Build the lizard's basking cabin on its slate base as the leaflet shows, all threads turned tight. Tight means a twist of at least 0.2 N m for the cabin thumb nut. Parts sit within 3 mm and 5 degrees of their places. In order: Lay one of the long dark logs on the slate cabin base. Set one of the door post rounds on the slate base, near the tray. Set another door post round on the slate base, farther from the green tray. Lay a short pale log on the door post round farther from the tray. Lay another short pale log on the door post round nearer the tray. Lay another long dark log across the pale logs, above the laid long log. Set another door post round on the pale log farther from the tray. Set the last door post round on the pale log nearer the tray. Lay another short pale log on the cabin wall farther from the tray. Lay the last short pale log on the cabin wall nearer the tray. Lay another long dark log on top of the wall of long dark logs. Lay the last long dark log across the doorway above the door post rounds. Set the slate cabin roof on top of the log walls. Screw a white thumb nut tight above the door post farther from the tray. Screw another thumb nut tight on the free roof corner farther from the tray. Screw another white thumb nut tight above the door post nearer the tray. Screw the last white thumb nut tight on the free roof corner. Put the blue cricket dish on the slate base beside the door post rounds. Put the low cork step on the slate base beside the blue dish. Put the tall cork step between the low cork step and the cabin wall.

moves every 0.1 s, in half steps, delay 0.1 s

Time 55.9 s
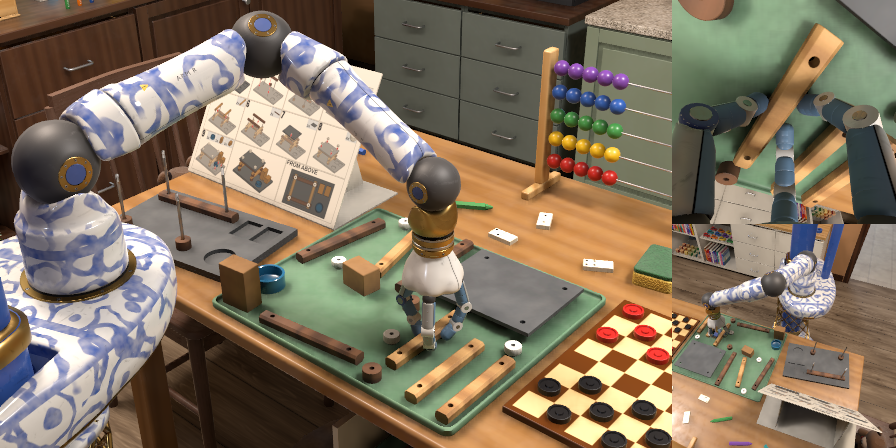C529 R526707532500600499573500432026t500476647i517511646m484510646e467605573

Ri497496498
Ri500496500m502495499
Ri501496500
R500496500i501495500m501494499
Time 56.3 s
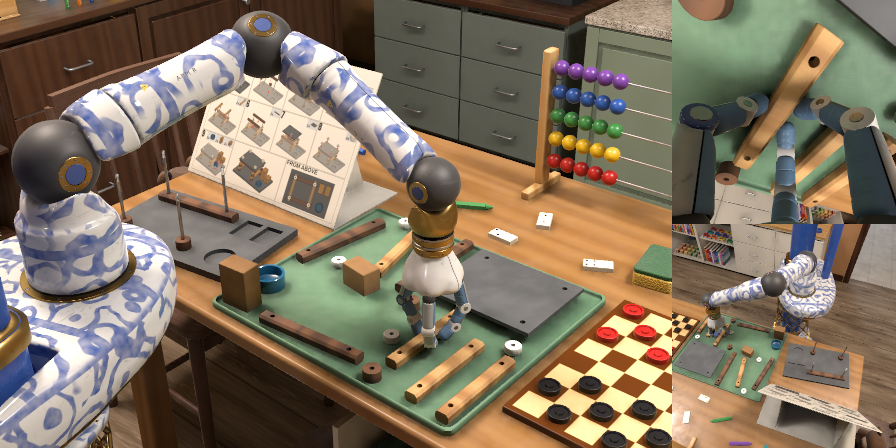C529 R526707532500600499573500432022t500476646i514510645m487510645e467605573

R500484500
R497468502
R488452511e480472513
R475444523m500493498e466466525
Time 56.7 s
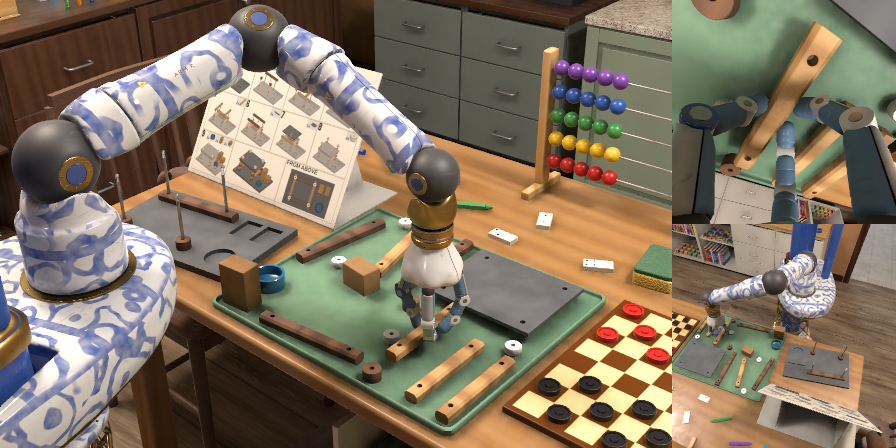C529 R525702533500600499573499431022t500476647i515509645m487509645e466603574

R451448544501498502500
R431460561
R421468571
R418476574500498503500i502495499m500495499e414462549
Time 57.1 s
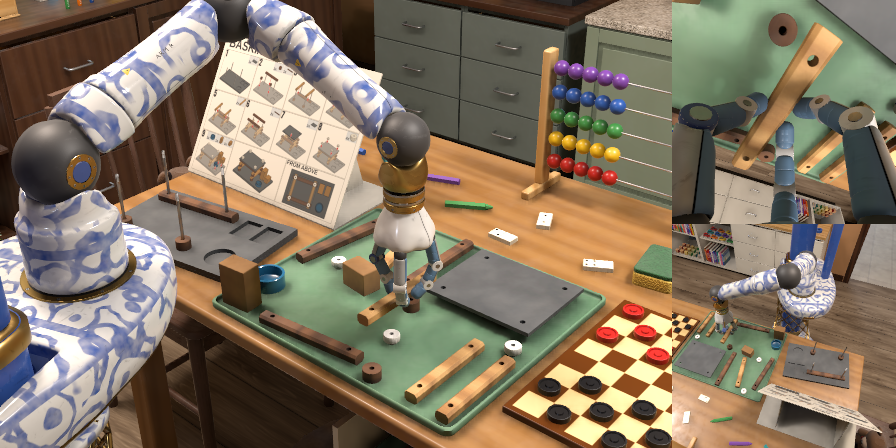C529 R512692545501600500574500432022t500475647i514509645m487509645e451591583

R416478575500496503500e410468547
R414480576e405468540
R416480575500498503500i496497498m504497498e405468530
R416480575500496503500e403472524
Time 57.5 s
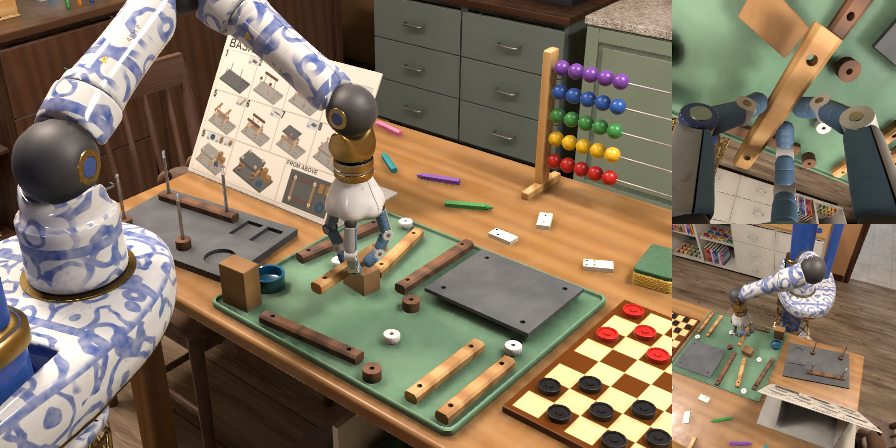C529 R497688558500600500575500434023t500475647i515509645m487509645e436586590

R414480576e400472517
R416480575501496502500e401476511
R418480574e402480505
R418480574500496503500i498496499m502495498e403482497
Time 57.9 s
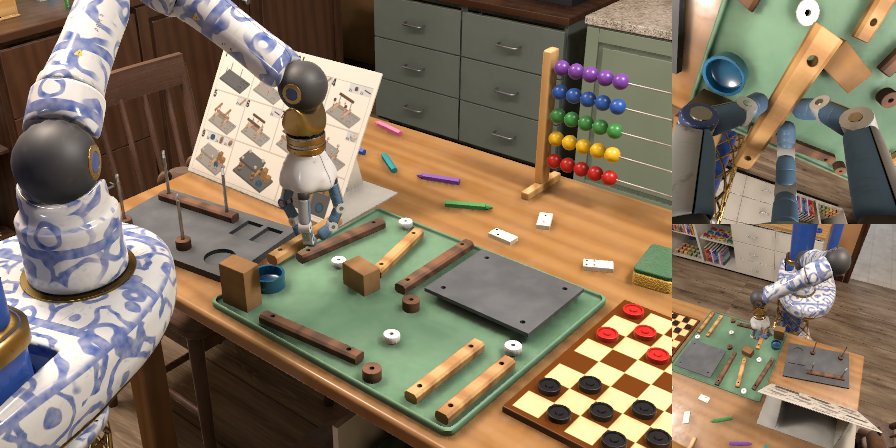C529 R479683574500600500577500436022t500476647i514510645m488510645e415580594

R416480575500496503500e404486491
R418480574501496504500e409488488
R418480574502496503500e411492484
R418482574501496502500
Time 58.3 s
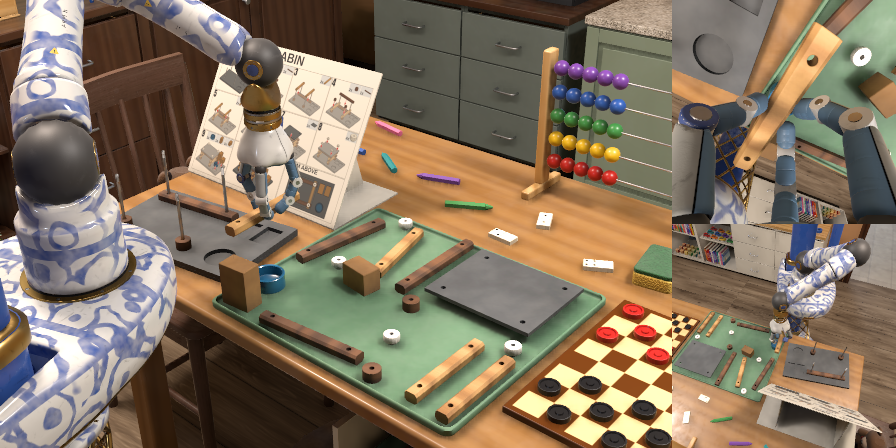C529 R461679589499600500578501438022t500476647i514510645m488509645e394576592

R418480574
R418480574501496502500
R418480574e432502476
R418480574500496503500e436508478
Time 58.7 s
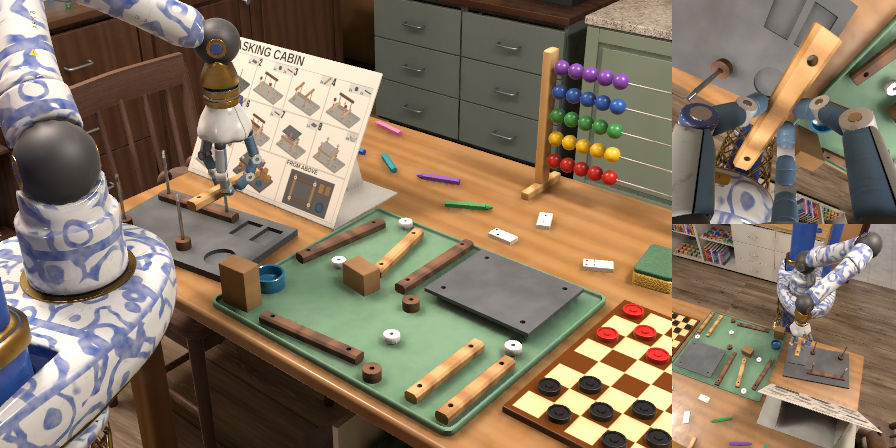C529 R444675605499600501580501440022t500476647i514510645m488509645e376575587

R416480575e443510477
R418480574502496503500e452510479
R418478574
R418480574501498502500
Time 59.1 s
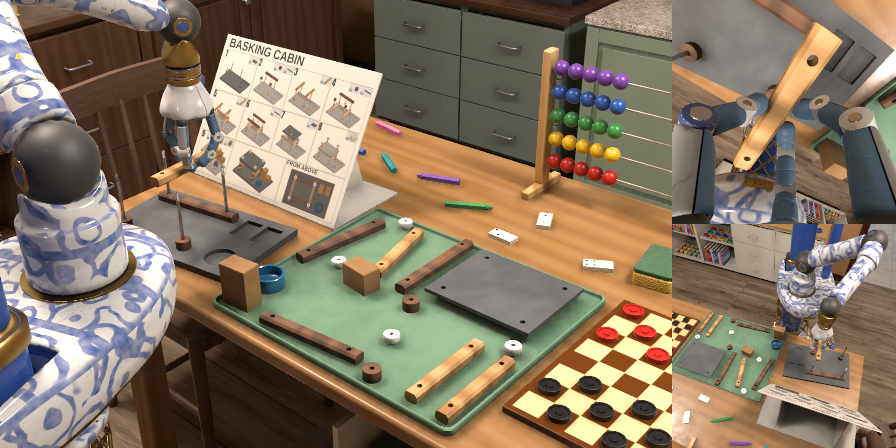C529 R426671620498600501581502442022t500476647i514509645m488509645e363578582

R417484576501498502500i499495499m501494499
R419490572501496502500e473520497
R429502565i497497498m503496498e478526504
R439516555501498502500e484528509
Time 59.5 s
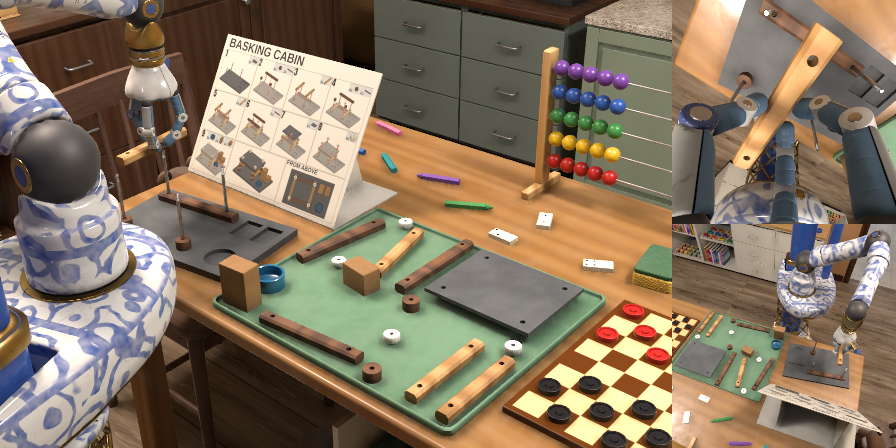C529 R408668636498600500582502443022t500475647i514509645m487509645e356581580

R463530535e491524512
R487534512e496518511
R500524500
hold
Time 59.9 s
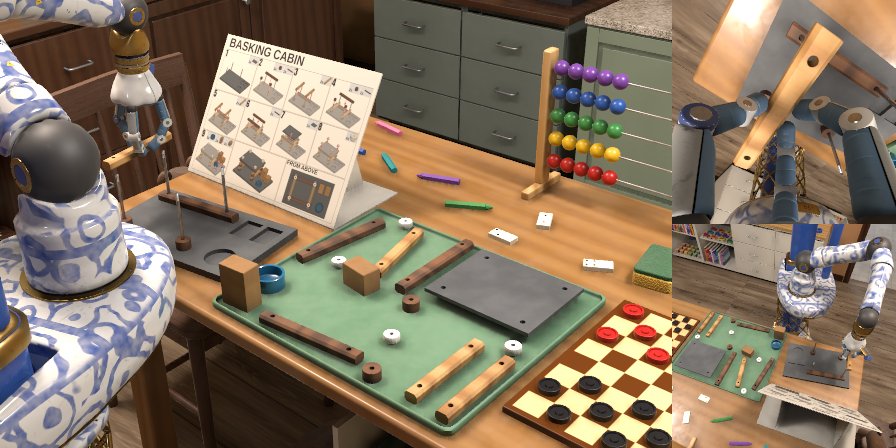C529 R401674642497600501583503444021t500476647i513510644m488509645e353586582

R502500499
Ri499496499
hold
hold
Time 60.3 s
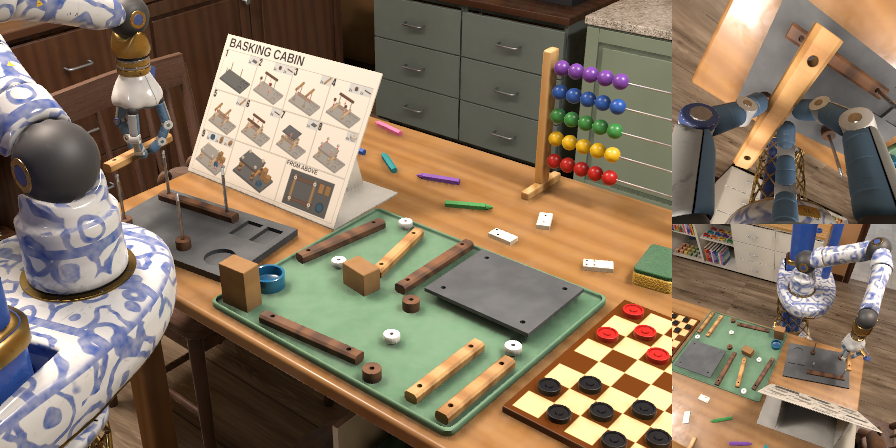C529 R402674642497600501583503444021t500476647i513509644m488509645e353587582

R502506499500502503500
R502512499501502504500
R500512500i498497499
R500508500
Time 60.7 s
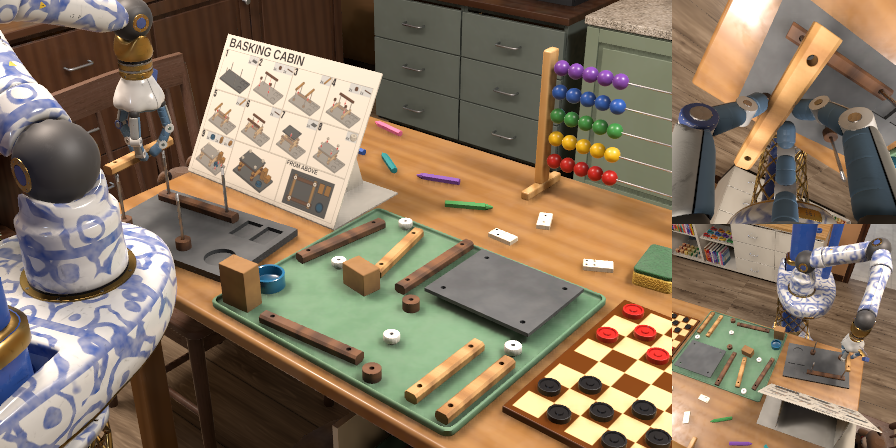C529 R402676642495600501582505443021t500476647i513509645m488510645e354587583

R500508500
R500508500
R500508500
R500508500
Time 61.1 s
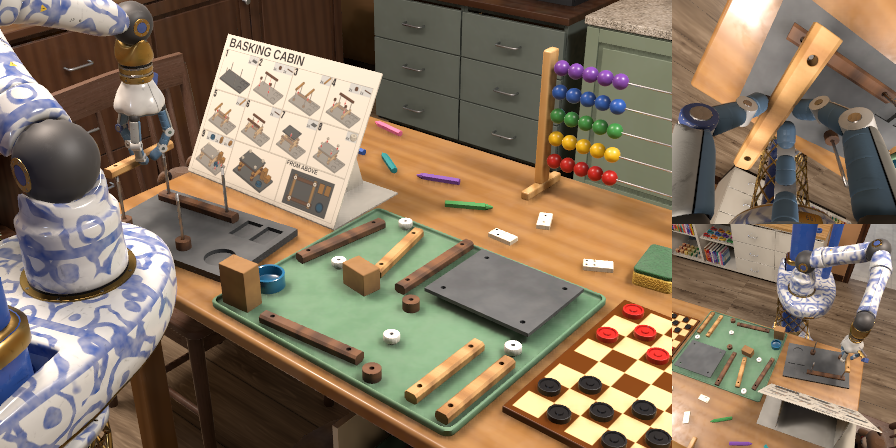C529 R402678642495600501582505443021t500476647i513510645m488510645e354587584

R502506499
hold
hold
hold
R500504500502502499500
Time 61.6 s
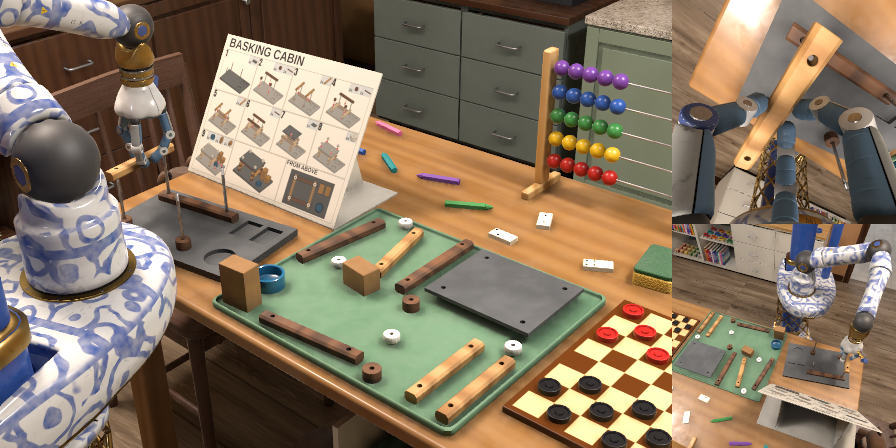C529 R402679641495600501582505443021t500476647i513510645m488510645e354588584

R500508500
R497510500
R500508500
R500508500
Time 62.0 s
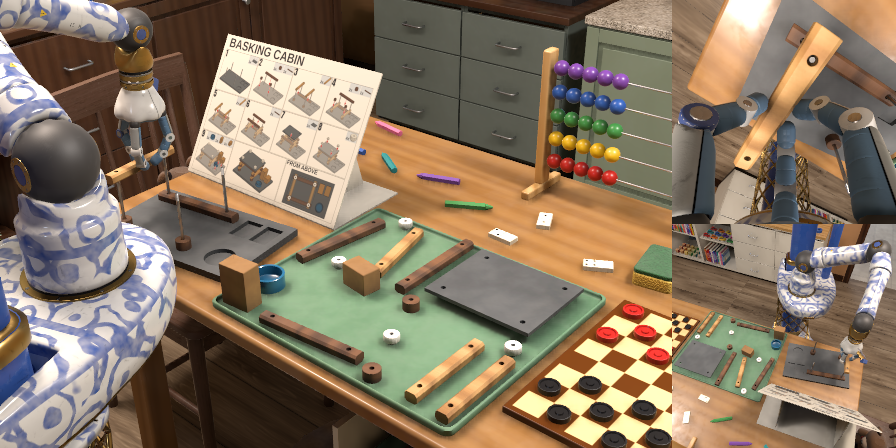C529 R402681642496600502582505442021t500476647i513510645m488510645e354589584

R500508500
hold
hold
hold
R502518499
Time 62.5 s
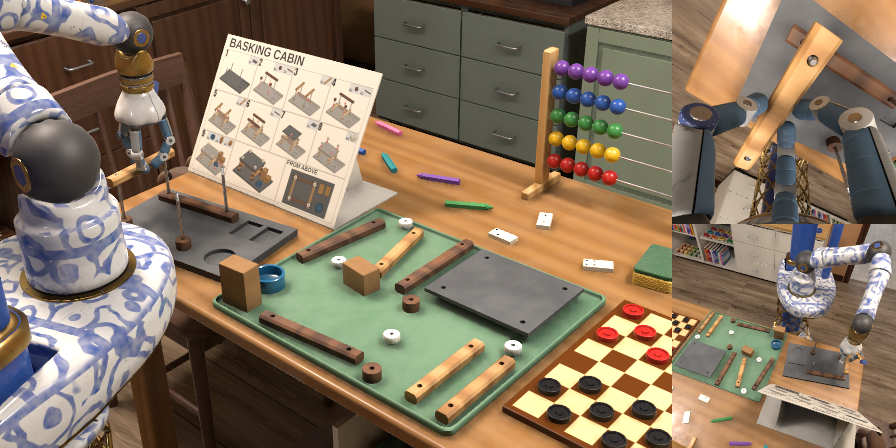C529 R402682642496600502582505442021t500476647i513510645m488510645e354589584

R502538499e496524511
R500556500
R500562500
R500556500
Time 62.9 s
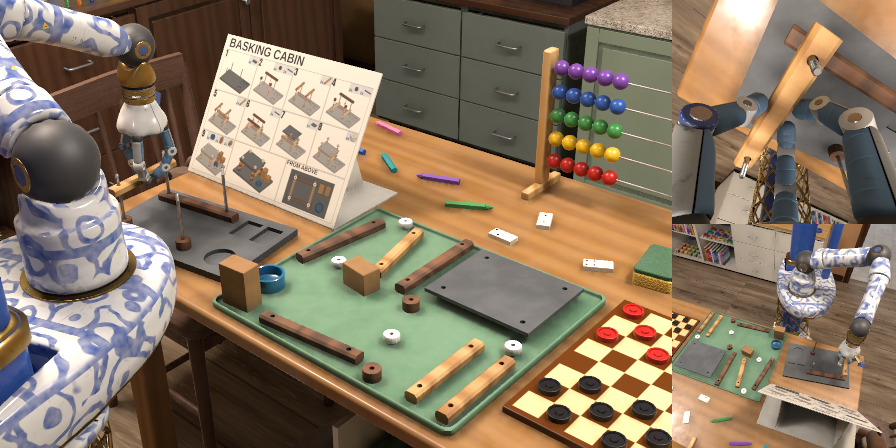C529 R402689642496600502582505442021t500476647i513510645m488510645e353593586

R500544500
R502532499t500507498i497497498
R500520500t500505499i498498499m502497499
R500510500t500502500i499499500m501499500
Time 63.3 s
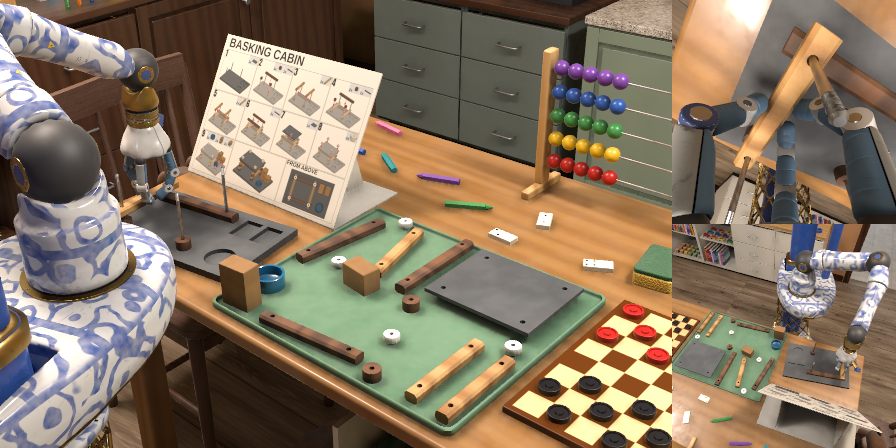C529 R402700642496600502582505442021t500476647i513510645m488510645e354599590

Rt500499500i501500500m499500500
Ri502500500m499500500
Rt500498499i503501500m498501500
Rt500498499i503501500m497501500
Rt500494500i508504501m492504501
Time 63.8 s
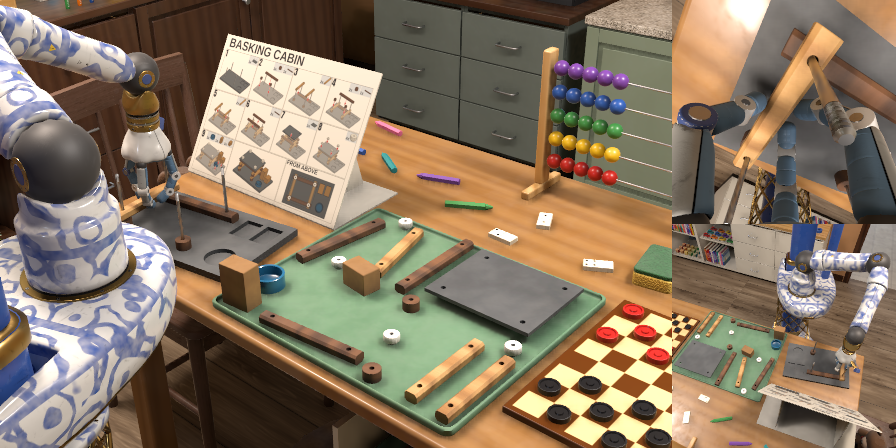C529 R402700642496600502582505442024t500474647i514511645m487511645e354599590

Rt500495500i509504501m489504501
Rt500498500i508503501
Rt500501500i505501501m494502501
Ri503501501
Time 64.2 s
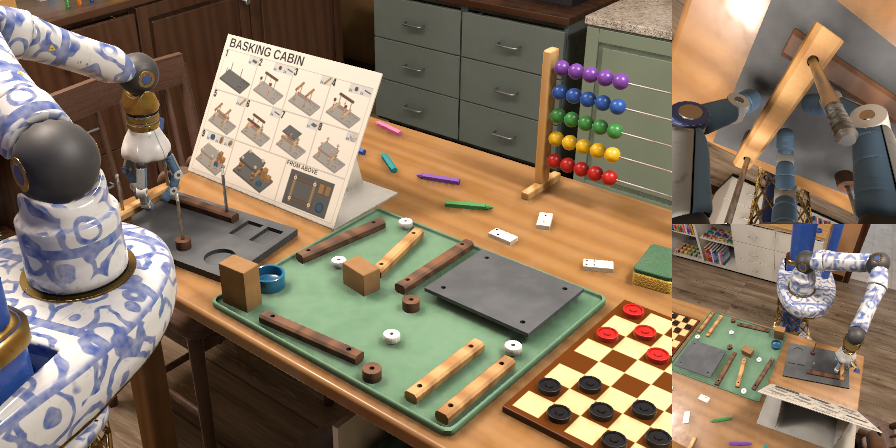C529 R402701642496600502582505442040t500469647i522514646m478514646e354599590

hold
Rm499500500
Ri501500500m499500500
hold
R500496500
R500482500e492496493
R499464498t500499500i501501500m499500500
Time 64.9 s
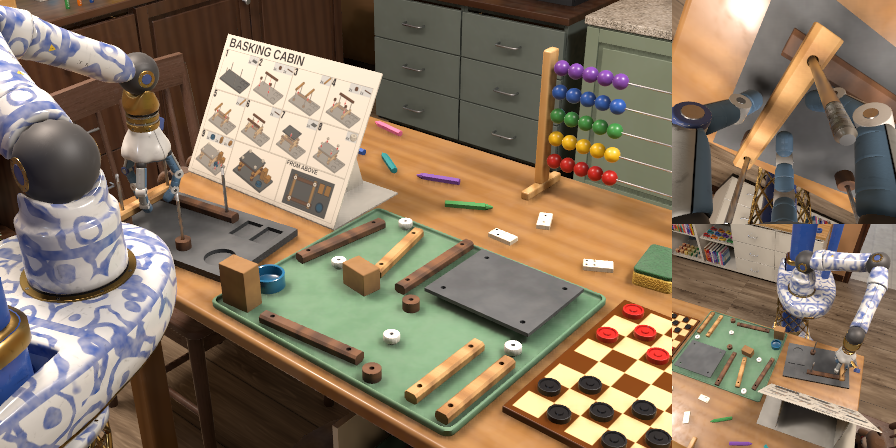C529 R402700642496600502582505442044t500470647i526515646m475515647e354599590

R499444498
R502426499m499500500
R505406496499502498500e500454473
R511398492e500452470
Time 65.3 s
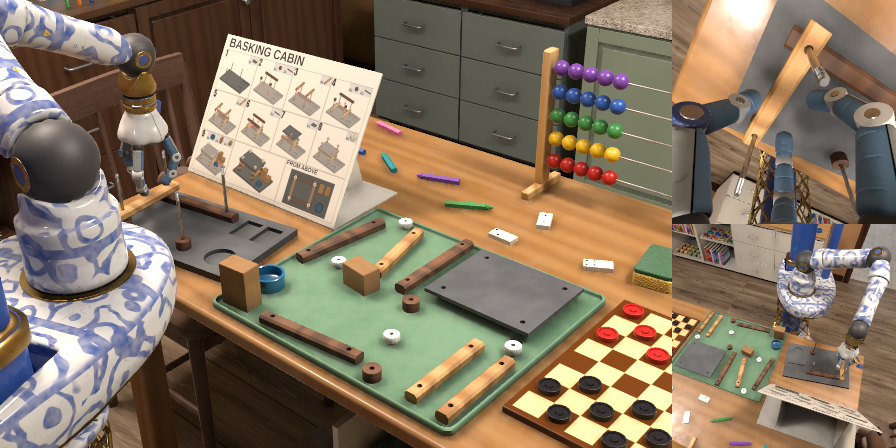C529 R402689641496600503582505442045t500469647i526516647m474515647e354593586

R525402477e507450470
R542416459500502500500e514450472
R560444440e517458480
R572474429497502500500
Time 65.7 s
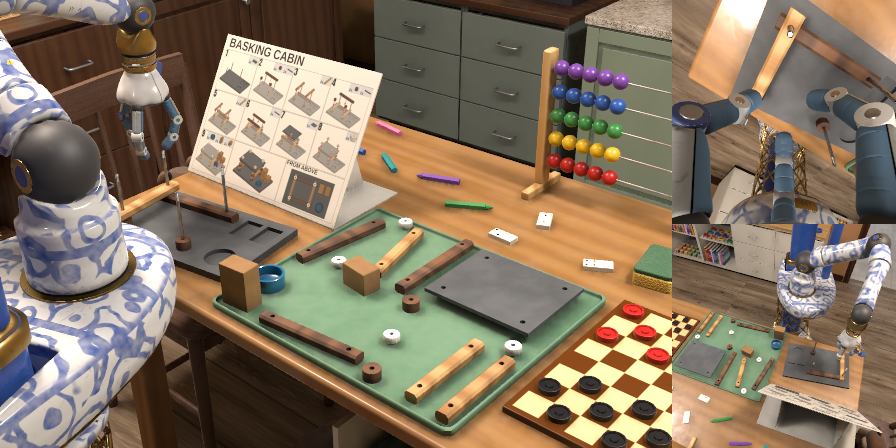C529 R407669637497600503581505441046t500469647i527516647m473515647e355582580

R577498423
R577512423497502500500
R579518422499502498500e534486512
R579520422498502497500
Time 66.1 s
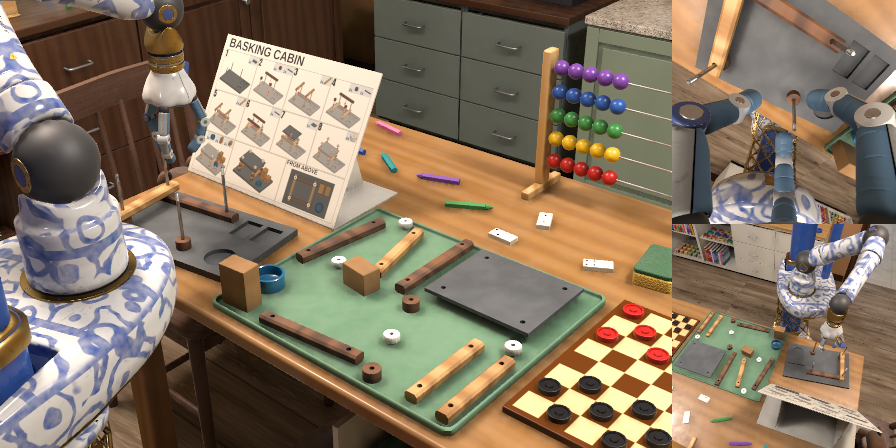C529 R422667621496600502580505440046t500469647i527516647m473515647e361575579

R579518422498502497500
R579518422499504498500
R579518422e559494523
R576518424499502498500
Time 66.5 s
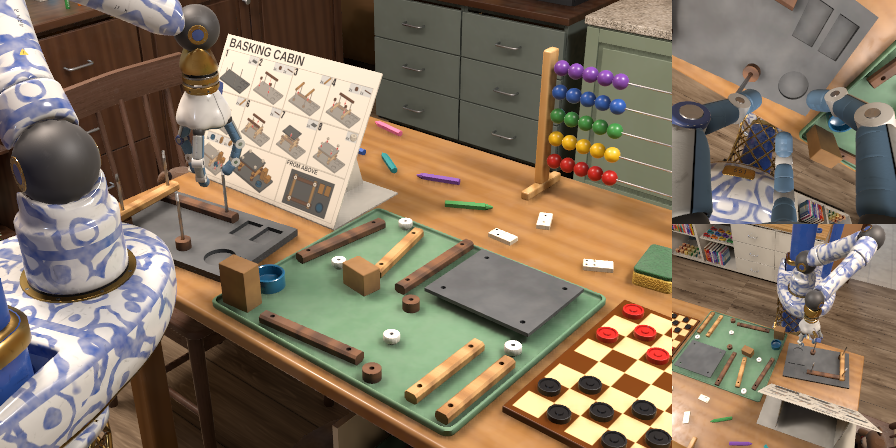C529 R439671605497600502579504439046t500469647i527516647m473515647e371572582

R577518423498502497500
R577518423498502497500
R577516423499504498500e581504522
R577516423
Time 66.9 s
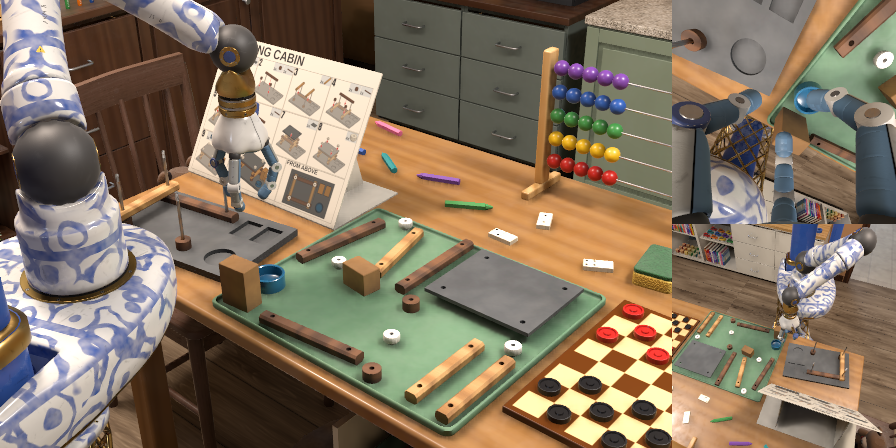C529 R455675589498600502578503438046t500469647i527516647m473515647e387571587

R577518426499502498500
R577518423498502497500
R579518422e595518507
R577518423499502498500
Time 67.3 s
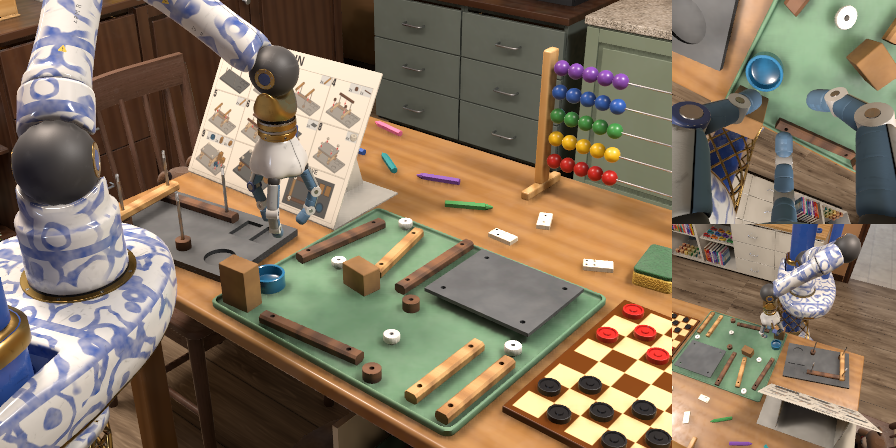C529 R471679573498600502577502436046t500469647i527516647m473515647e407572589

R576516424499504498500
R577516423
R577516423499502498500e593528481
R577518423499502498500e591534478
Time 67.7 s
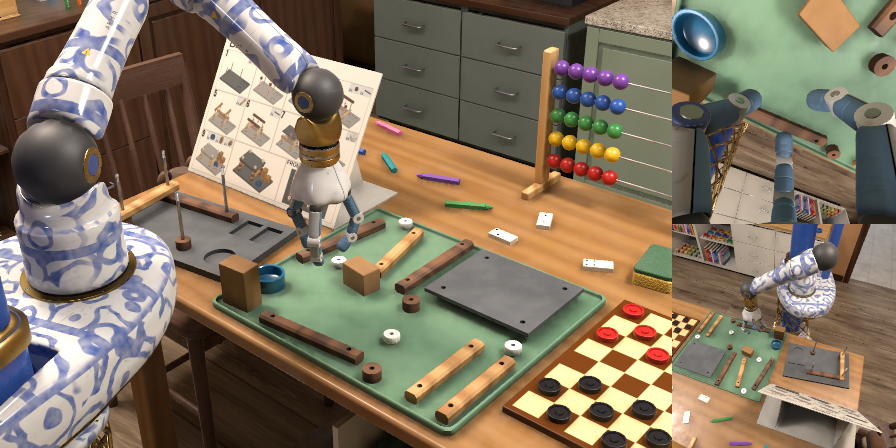C529 R488683557498600501576502435046t500469647i527516647m473515647e428577587

R576518424498502497500e587534470
R577518423e585532464
R577516423500502497500e583536458
R577518423500504497500
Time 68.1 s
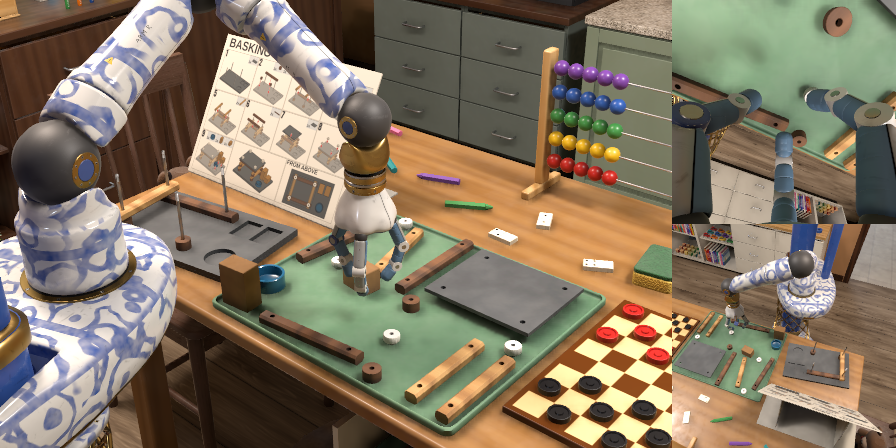C529 R504687540499600500575501434046t500469647i527516647m473515647e447584581

R577518423
R575516427
R569514432499502498500
R560512440e547536453
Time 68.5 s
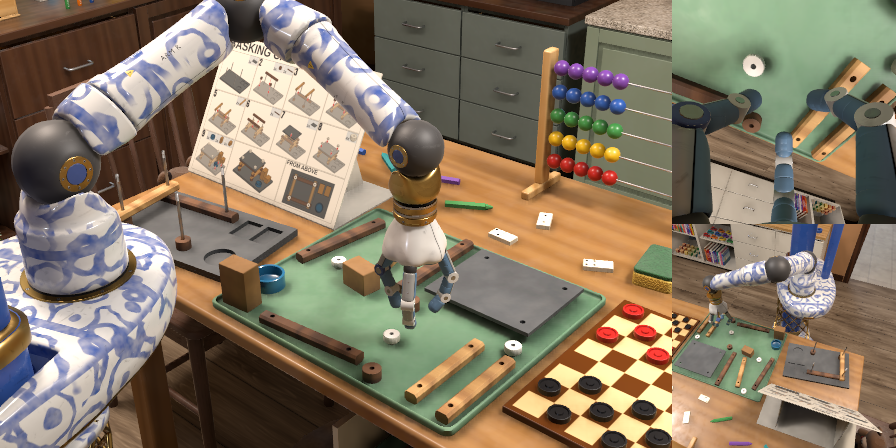C529 R520691524499600500574501432046t500469647i527516647m473515647e464592570

R547510455e536530461
R533508471e523520473
R518504484e510510487
hold
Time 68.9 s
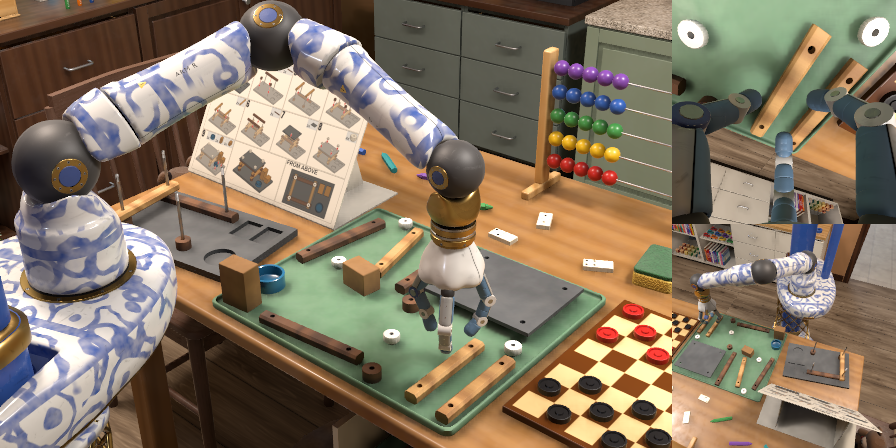C529 R531693514499600500573501432046t500469647i527516647m473515647e472599561

R500498500500500497500
hold
hold
hold
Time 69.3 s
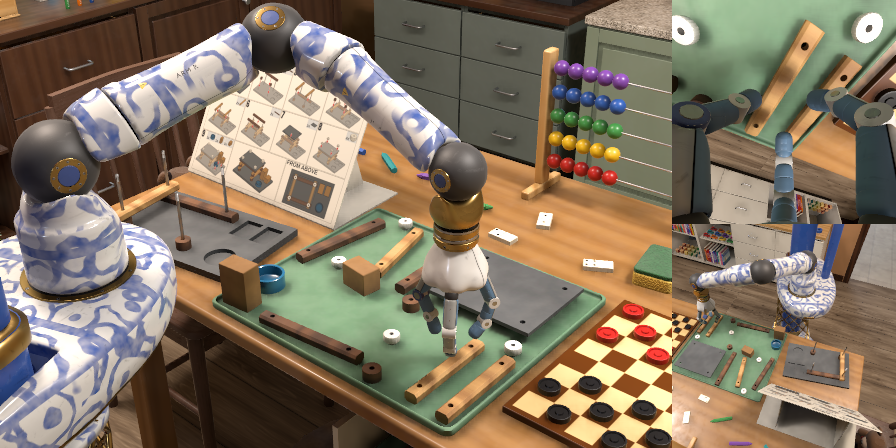C529 R531693513500600500573500432046t500469647i527516647m473515647e473599560

R500520500
R500542500
R500554500
R500552500
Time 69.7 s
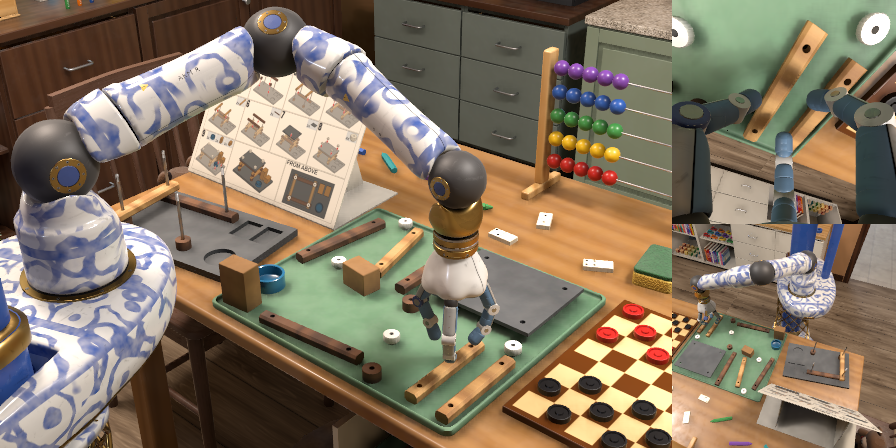C529 R531697514500600500573500432046t500469647i527516647m473515647e474601560

R500540500
R500528500
R500514500
hold
